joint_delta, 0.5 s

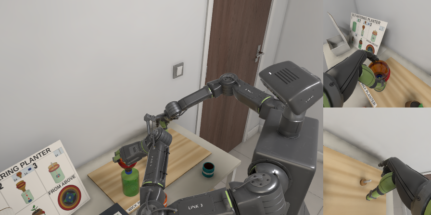R joints 94 34 -113 84 -124 72 -87, 604 -248 114, -4 -7 -100, 84 -54 1, 71, tips 15 -12 123, 15 104 124, 6 44 74, -10 40 66, -21 39 60. L joints 67 31 -65 107 27 -95 120, 581 108 219, 41 -38 -83, -66 -75 1, 66, tips 15 -8 124, 24 -88 126, 7 -90 126, -10 -42 56, -22 -42 51. Torso joints 458. Base. Camera 58 805 982, 40 -76 -52, -88 -47 1

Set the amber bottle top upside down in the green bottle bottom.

R500500500500500500500475t500520501i500487501m500500500l500500500 L483489477494469498504485t501490500i499505500m500507500r500501500l501500500 B500500500
